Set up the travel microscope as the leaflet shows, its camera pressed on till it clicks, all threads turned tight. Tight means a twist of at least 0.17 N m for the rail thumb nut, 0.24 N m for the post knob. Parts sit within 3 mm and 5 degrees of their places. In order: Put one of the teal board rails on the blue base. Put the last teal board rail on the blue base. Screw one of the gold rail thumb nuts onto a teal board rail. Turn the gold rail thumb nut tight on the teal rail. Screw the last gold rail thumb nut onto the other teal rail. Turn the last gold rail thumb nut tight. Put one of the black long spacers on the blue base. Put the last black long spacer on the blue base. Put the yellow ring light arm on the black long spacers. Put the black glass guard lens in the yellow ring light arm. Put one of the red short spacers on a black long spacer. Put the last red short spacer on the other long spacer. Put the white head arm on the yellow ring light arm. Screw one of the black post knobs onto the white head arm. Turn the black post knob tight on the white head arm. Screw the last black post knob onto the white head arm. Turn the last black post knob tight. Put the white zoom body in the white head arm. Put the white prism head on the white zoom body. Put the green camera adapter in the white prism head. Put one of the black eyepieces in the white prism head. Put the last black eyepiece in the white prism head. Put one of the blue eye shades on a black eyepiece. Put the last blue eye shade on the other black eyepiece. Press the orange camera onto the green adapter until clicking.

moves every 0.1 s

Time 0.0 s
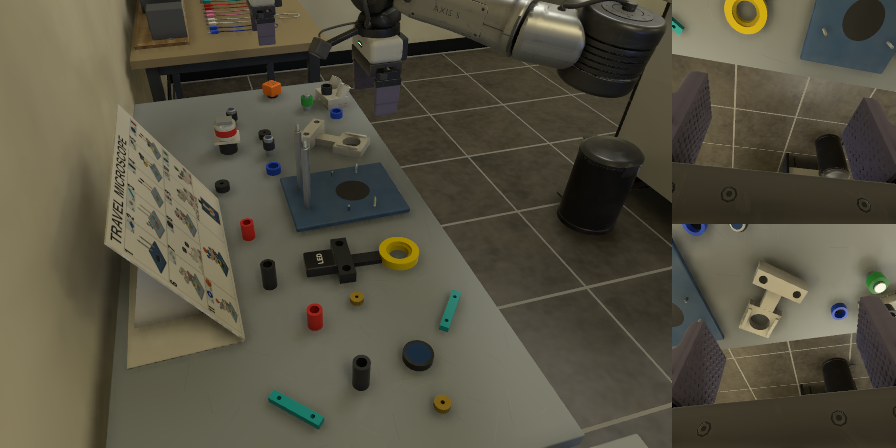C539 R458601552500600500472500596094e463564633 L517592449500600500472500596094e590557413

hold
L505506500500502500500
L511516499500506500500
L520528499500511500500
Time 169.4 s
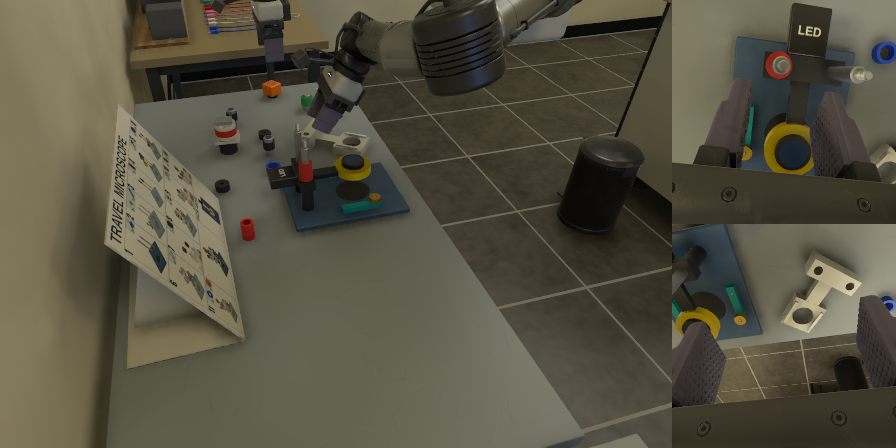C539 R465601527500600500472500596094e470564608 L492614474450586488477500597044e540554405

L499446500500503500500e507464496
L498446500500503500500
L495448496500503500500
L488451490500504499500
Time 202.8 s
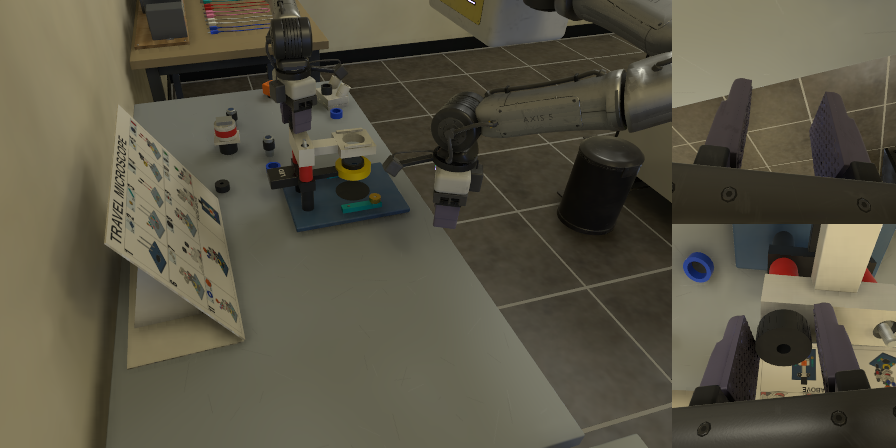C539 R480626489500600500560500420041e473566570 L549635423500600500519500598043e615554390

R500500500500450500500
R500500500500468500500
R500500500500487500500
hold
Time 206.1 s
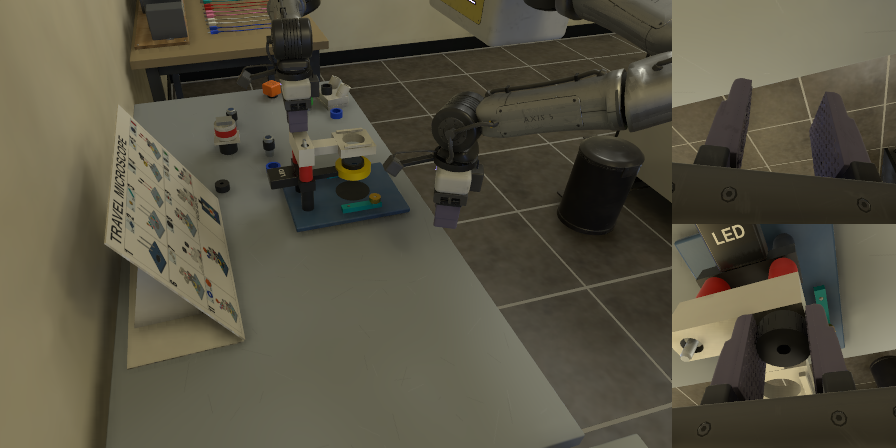C539 R480627490500600500492500600031e477581571 L549635423500600500519500598043e615554390

R498500499500558501500
R498500499499558501500e505512500
R498500499499558501500
R498500500499558500500
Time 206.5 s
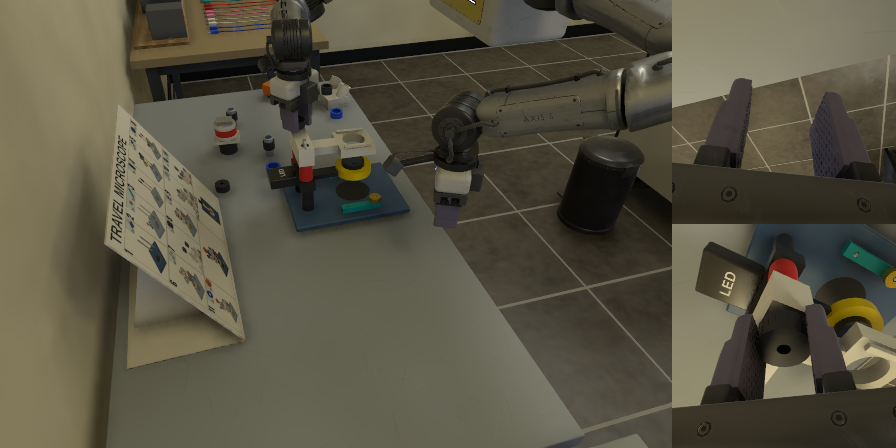C539 R480627489500600500560500580031e479587571 L549635423500600500519500598043e615554390

R499500500499554500500
R499500500500535501500
Re500500500
R499500500500502500500
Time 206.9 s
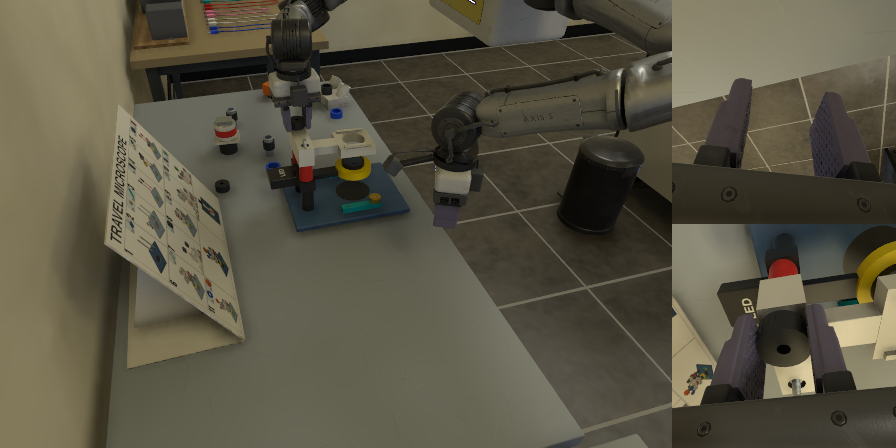C539 R480627489500600500596500529031e481591570 L549635423500600500519500598043e615554390

hold
hold
R499500500500500500510
hold
hold
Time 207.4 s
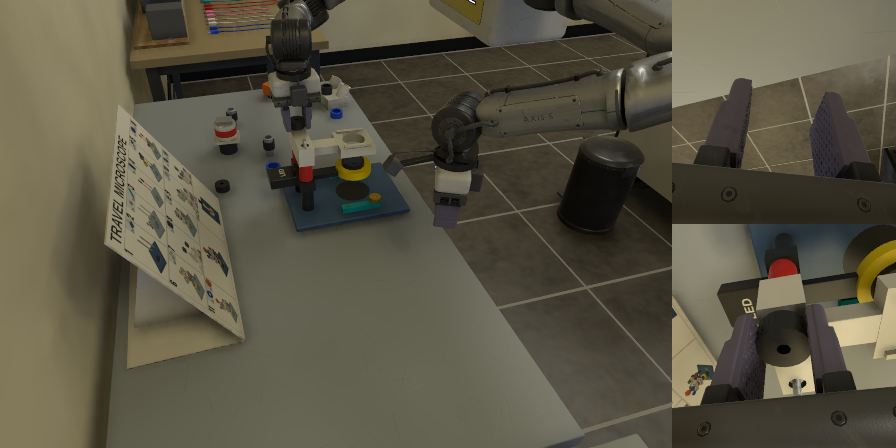C539 R480627489500600500596500529034e481591570 L549635423500600500519500598043e615554390

hold
R500500500500496500500
R501501500500478500500
R500500500500458500500
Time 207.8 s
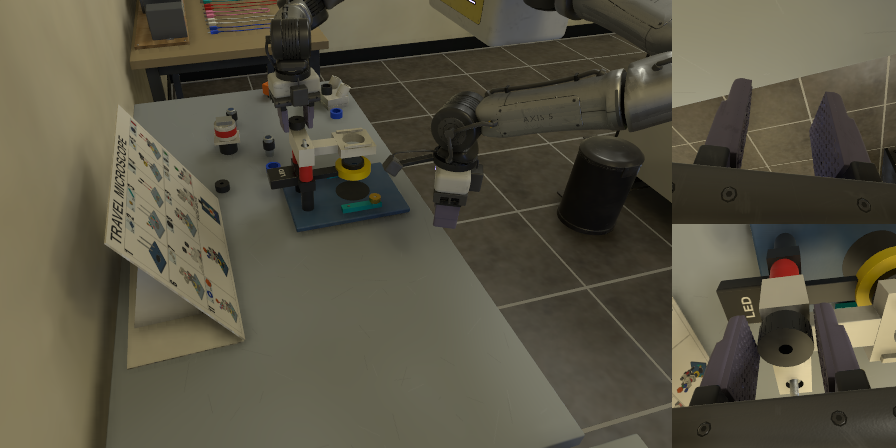C539 R480627489500600500591500541041e480590570 L549635423500600500519500598043e615554390

R500500500500448500500
R499499500500446500500e493485502
R500500500500446500500
R500500500500446500500
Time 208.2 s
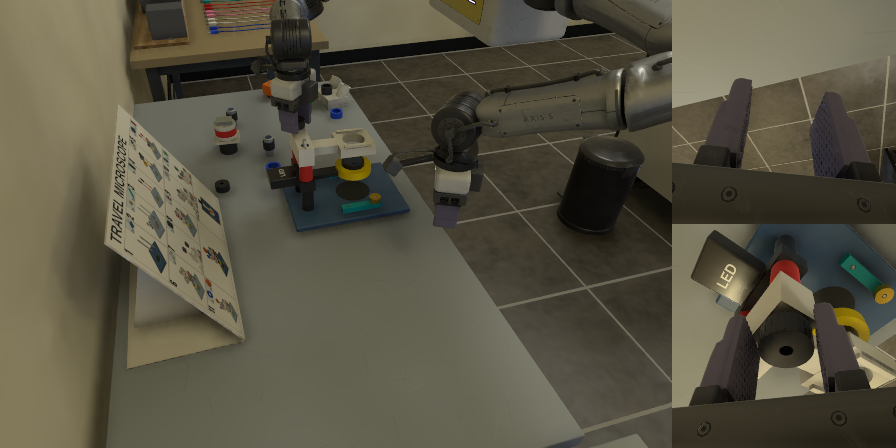C539 R480627489500600500547500589041e478584571 L549635423500600500519500598043e615554390

R501500500500446500500
R500499500500446500500e495486500
R500500500500445500500
R499500500500446500500
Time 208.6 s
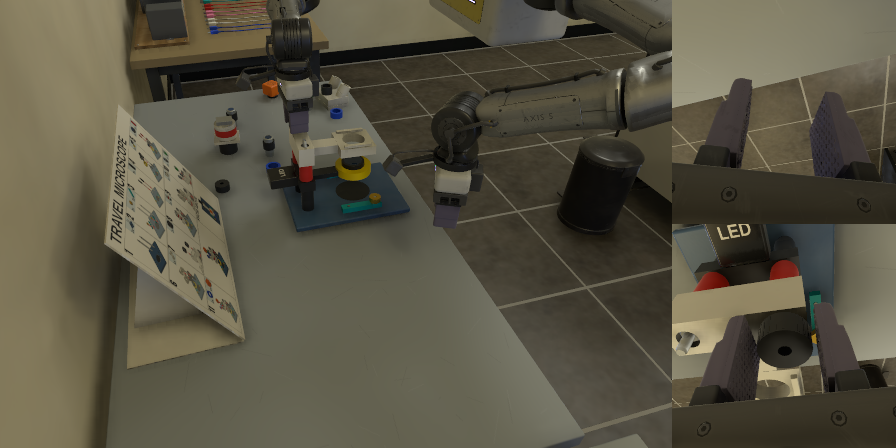C539 R480627489499600500461500592041e476579571 L549635423500600500519500598043e615554390

R500500500501446500500
R500500500501446500500e496487499
R500500499500445500500
R500499500500446500500
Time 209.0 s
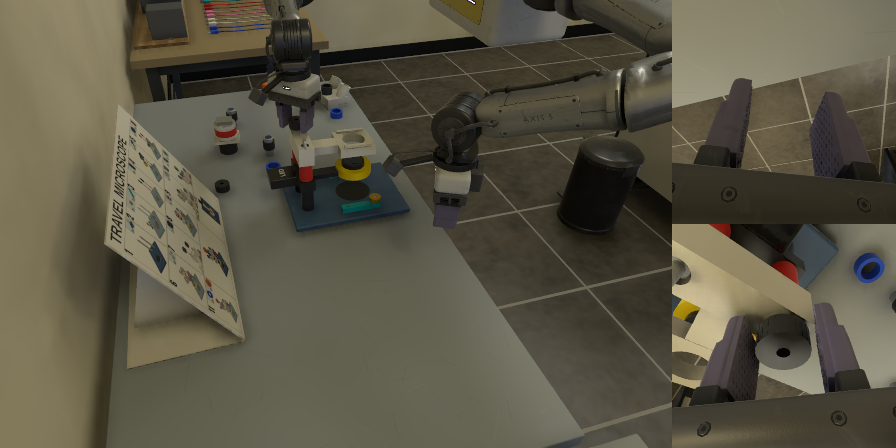C539 R480627489500600500407500537041e474575571 L549635423500600500519500598043e615554390

R501500500500446500500
R500500500500446500500
R500500500500446500500
R500500500501446500500e498489498
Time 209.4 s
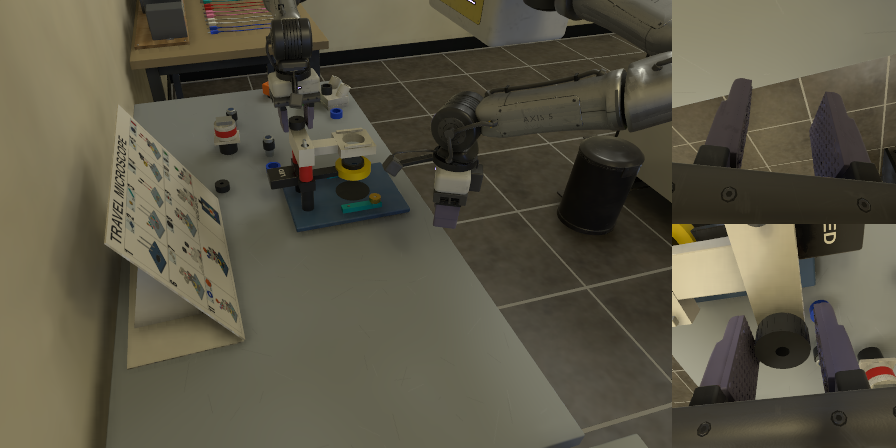C539 R480627489500600500408500461041e474572571 L549635423500600500519500598043e615554390

R500500500501446500500
R500499500500446500500
R500500500500446500500
R500500500500445500500
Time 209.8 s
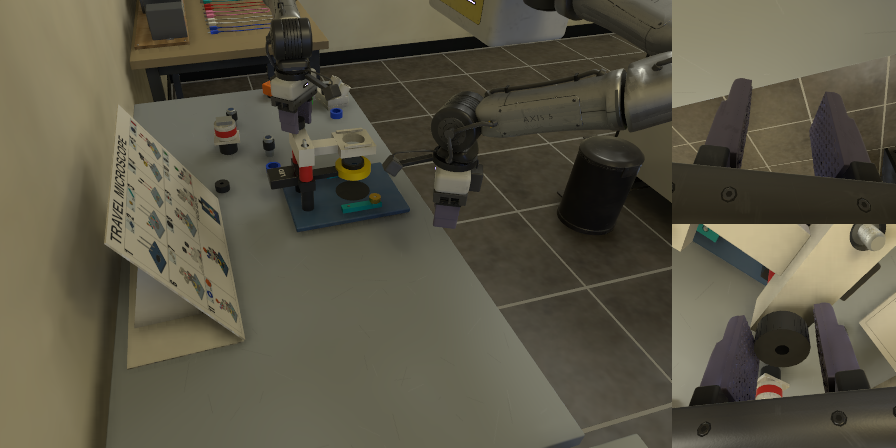C539 R480627489500600500462500407041e473569570 L549635423500600500519500598043e615554390

R500500500500445500500e499492497
R500500500500446500500
R500500500500446500500
R500500500500446500500
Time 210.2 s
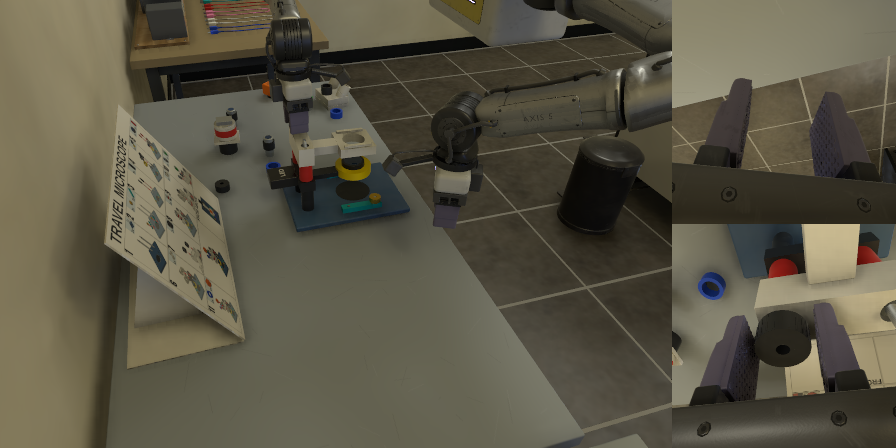C539 R480627489500600500530500405041e473566570 L549635423500600500519500598043e615554390

R500499500500446500500e499492498
R500500500500449500500
R500500500500467500500
R500500500
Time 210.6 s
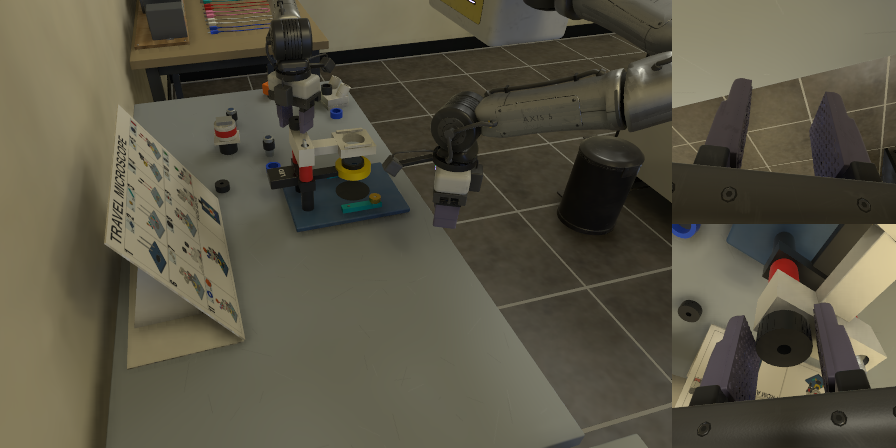C539 R480627489500600500586500449041e473564569 L549635423500600500519500598043e615554390

hold
hold
R500500500500500500487
hold
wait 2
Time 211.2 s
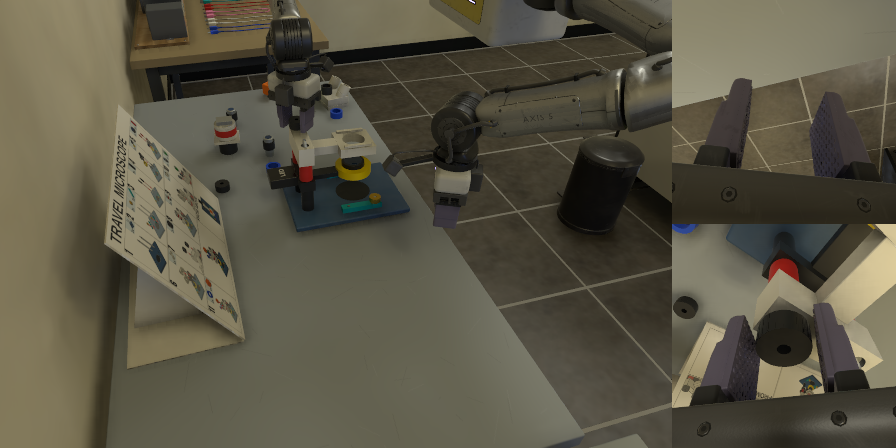C539 R480627489500600500588500453036e473564569 L549635423500600500519500598043e615554390

hold
hold
R500500500500513500500
R500500500500535500500
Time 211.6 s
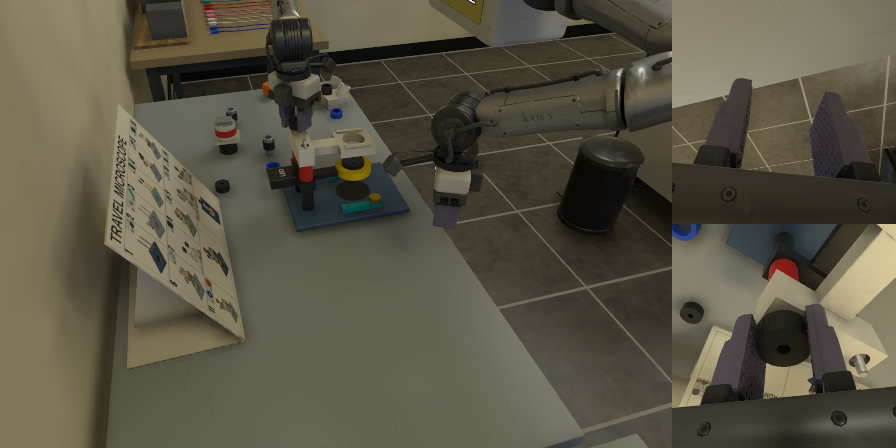C539 R480627489500600500581500442031e473564569 L549635423500600500519500598043e615554390

R500500500500551500500
R500500500500557500500e500502502
R500500500500558500500
R500500500500558500500
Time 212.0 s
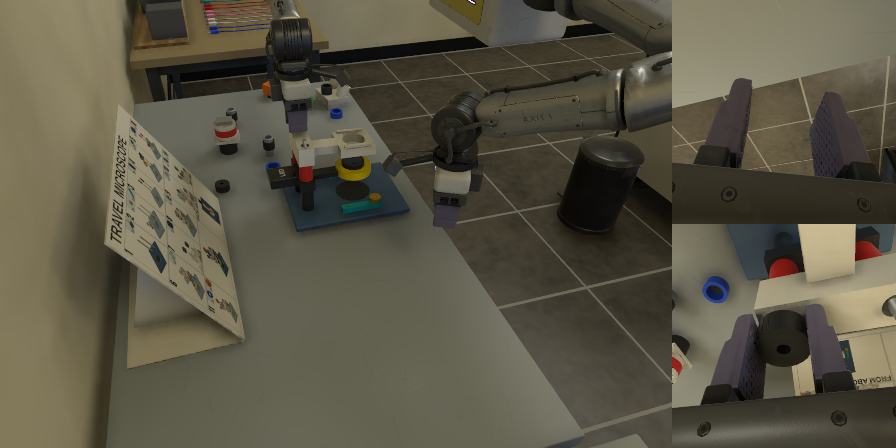C539 R480627490500600500514500401031e473566570 L549635423500600500519500598043e615554390

R500500499500558500500
R500500499500558500500
R500500499500558500500e501505501
R500500499499558500500
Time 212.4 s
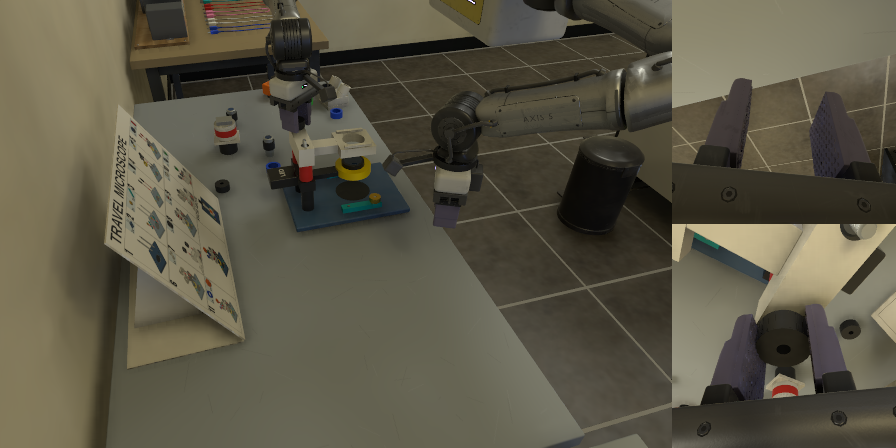C539 R480627490500600500435500424031e473569570 L549635423500600500519500598043e615554390

R500500499499558500500
R500500499500558500500
R500500498500558500500
R499500498500558500500e502507500
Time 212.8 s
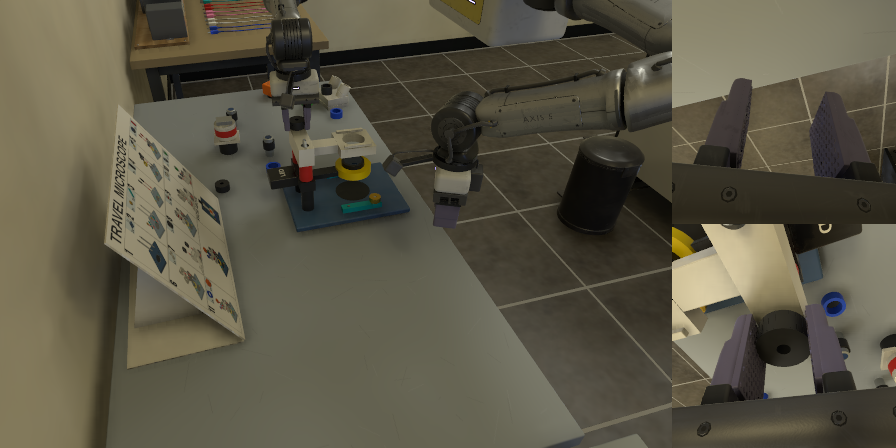C539 R480627490500600500401500486031e474573571 L549635423500600500519500598043e615554390

R499500498500558500500
R499500498500558500500
R499500498500558501500
R499500498500558501500e503509500
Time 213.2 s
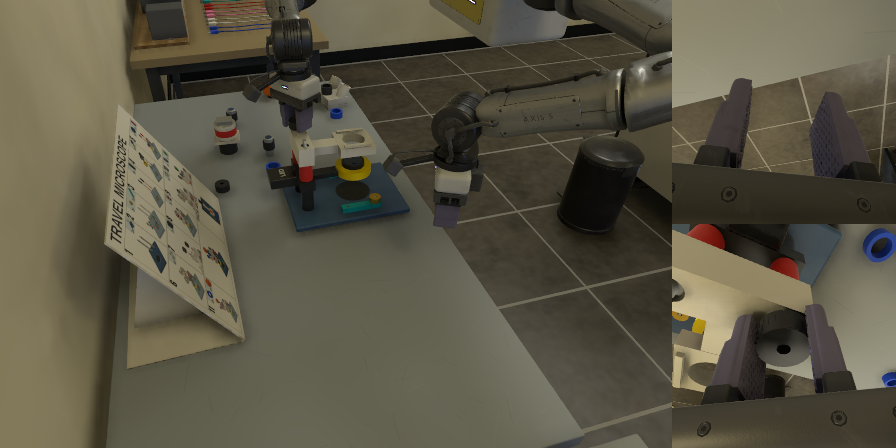C539 R480627490500600501431500572031e475577571 L549635423500600500519500598043e615554390

R498500498499558501500
R498500499499558501500
R498500499500558501500
R498500499500558500500e504511500
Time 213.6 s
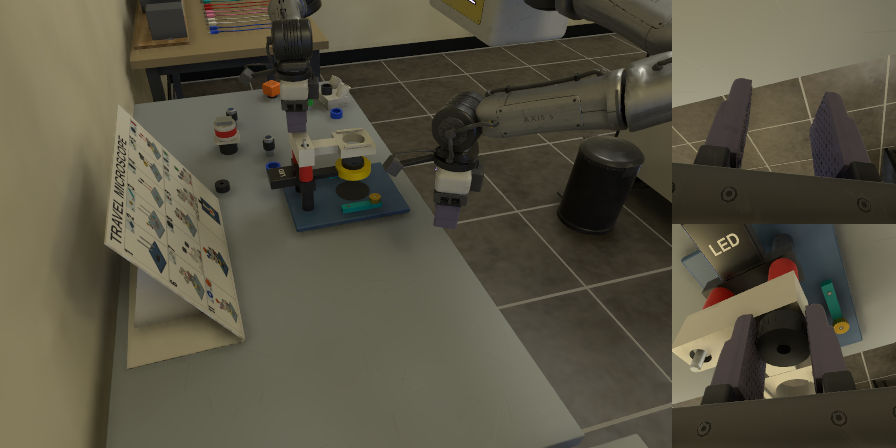C539 R481627490500600500507500600031e477582571 L549635423500600500519500598043e615554390

R498500499500558500500
R498500499500558501500
R498500500500558501500
R498500500499558500500e506513500
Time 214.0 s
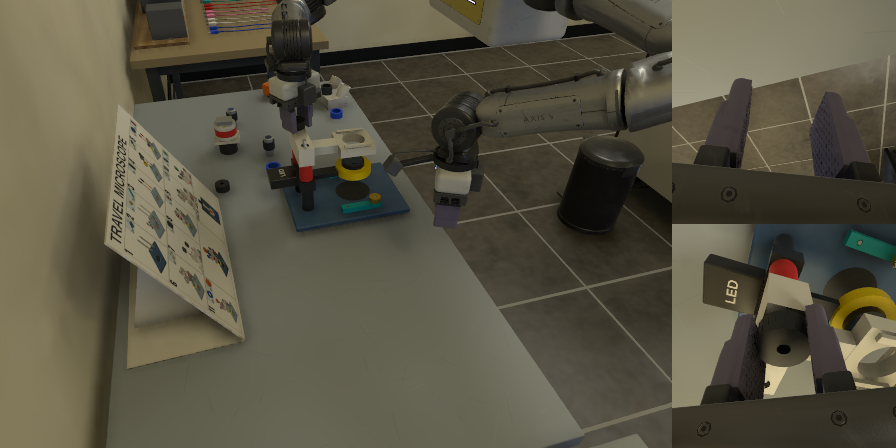C539 R480627489500600500579500561031e479588571 L549635423500600500519500598043e615554390

R498500500499545500500
R499500500500523500500
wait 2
R499500500500500501510
hold
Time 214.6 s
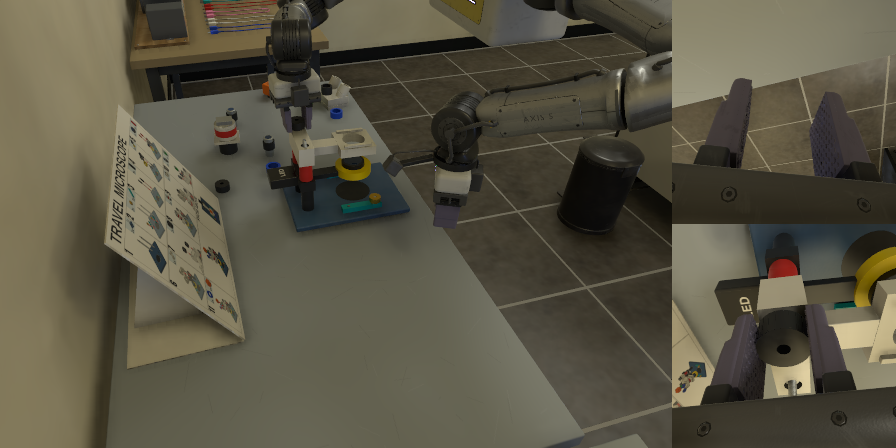C539 R480627489500600500594500534031e480590571 L549635423500600500519500598043e615554390

hold
hold
hold
hold
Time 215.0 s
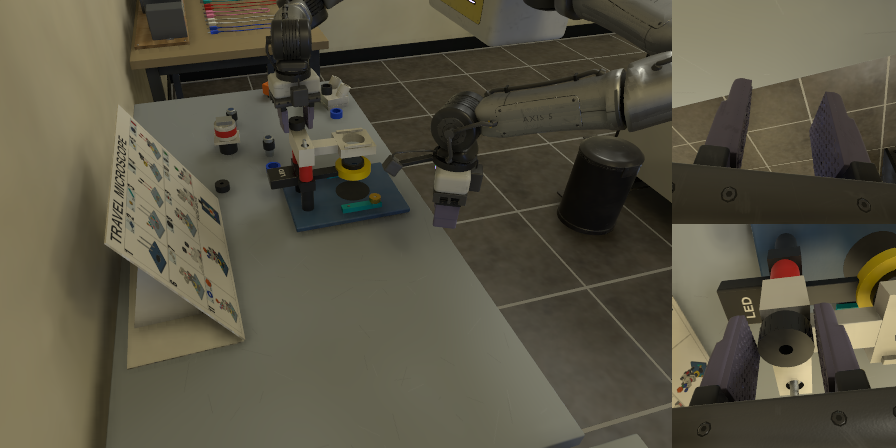C539 R480627489499600500594501534041e480590571 L549635423500600500519500598043e615554390

R500500500500496500500
R500500500500478500500
R500500500500458500500
R500500500500448500500
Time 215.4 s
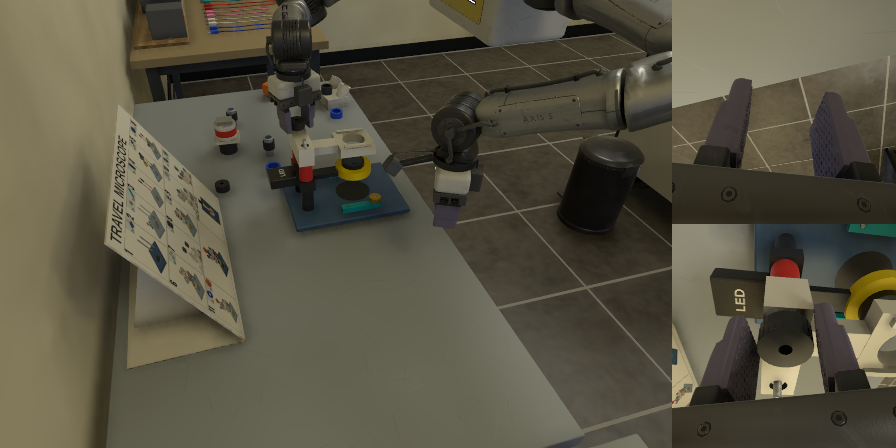C539 R480627489499600500579501561041e479588571 L549635423500600500519500598043e615554390

R500500500501446500500e493485501
R500500500501446500500
R500499500500446500500
R500500500500446499500
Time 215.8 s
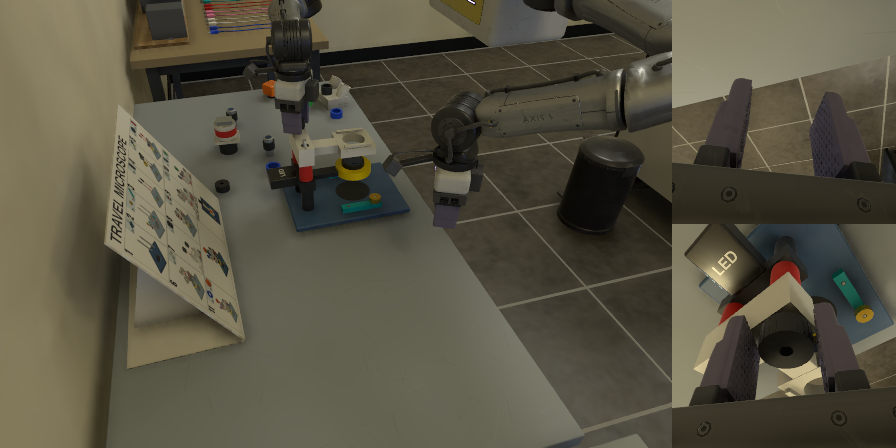C539 R480627489499600500513500599041e477583571 L549635423500600500519500598043e615554390

R500500500500446500500e495486500
R500500500500446500500
R500499500500446500500
R500500500501446500500
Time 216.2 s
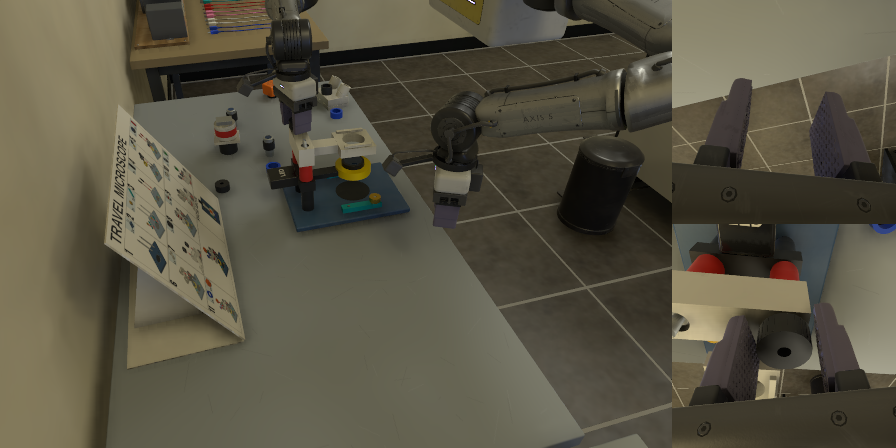C539 R480627489500600500440500580041e475578571 L549635423500600500519500598043e615554390

R500500500501446500500
R500500500500446500500e497488499
R500500500500446500500
R500500500500445500500
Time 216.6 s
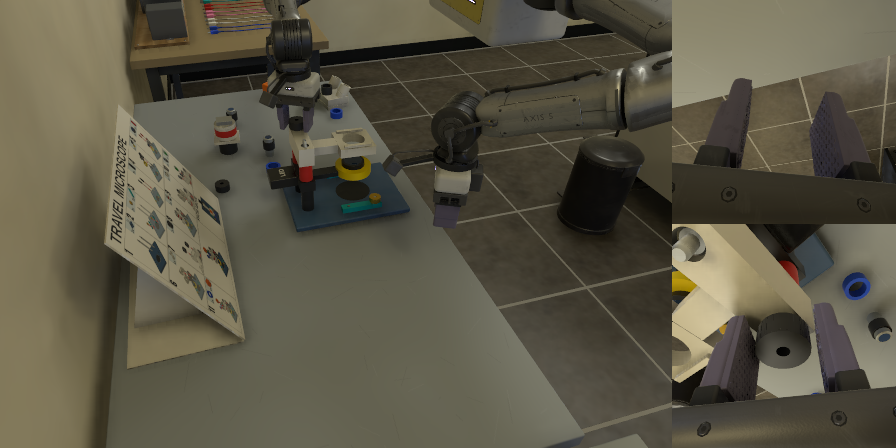C539 R480627489499600500401499514041e474573571 L549635423500600500519500598043e615554390

R500500500500445500500
R500500500500446500500
R500500500500446500500
R500500500501446500500e498489498
